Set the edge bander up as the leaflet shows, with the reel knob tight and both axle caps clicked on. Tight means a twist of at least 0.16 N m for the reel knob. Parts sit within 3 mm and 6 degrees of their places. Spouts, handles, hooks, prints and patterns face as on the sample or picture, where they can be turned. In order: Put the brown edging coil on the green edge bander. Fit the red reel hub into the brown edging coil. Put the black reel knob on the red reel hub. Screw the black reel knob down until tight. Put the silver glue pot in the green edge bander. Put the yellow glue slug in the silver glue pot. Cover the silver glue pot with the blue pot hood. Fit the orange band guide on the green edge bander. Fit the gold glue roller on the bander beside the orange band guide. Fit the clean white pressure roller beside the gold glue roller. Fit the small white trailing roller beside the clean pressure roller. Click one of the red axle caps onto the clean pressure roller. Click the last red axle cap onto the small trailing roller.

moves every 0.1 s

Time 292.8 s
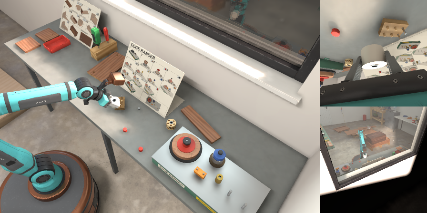C551 R444760473555579527457499590053

R561487444499518499500
R561488445499517499500
R561488445499516499500
R560489445499515500500
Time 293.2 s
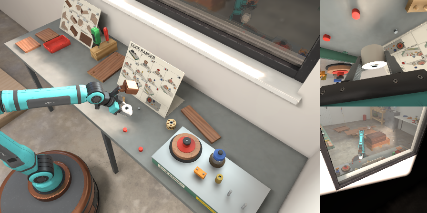C551 R463757456559579516474500596053

R560489446499515500500
R560490446500514500500
R561491446500514499500
R561492446499513499500
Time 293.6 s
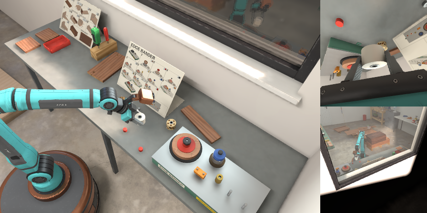C551 R481754439561579508488499599053

R561492446499512499500
R561492447499511499500
R561493447500511499500
R561494448500511499500
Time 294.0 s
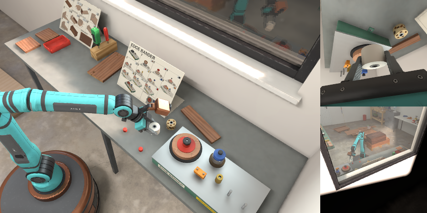C551 R497752425561579501498500600053

R561495448500510500500
R560495448499510500500
R560496447499509500500
R560496448499509499500
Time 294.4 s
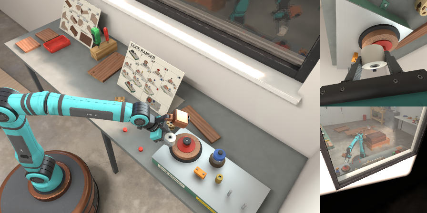C551 R518751407560580494510500599053

R560497448500508499500
R560498448500508499500
R560499449500507500500
R560499449499507500500
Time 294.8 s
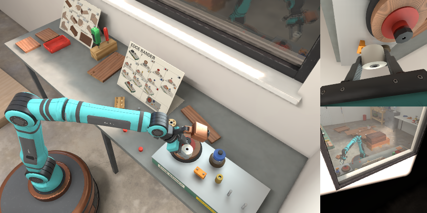C551 R537751391559580489518500598053

R560500449499507500500
R559501449499506499500
R559502449500506499500
R559503449500505499500
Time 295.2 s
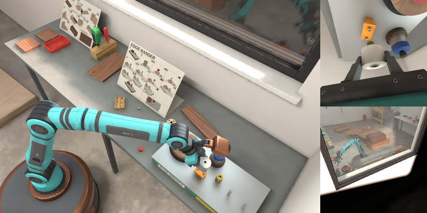C551 R556752375559580485525500597053

R558504450500505499500
R557505451499505499500
R552505456499505499500
R545506461
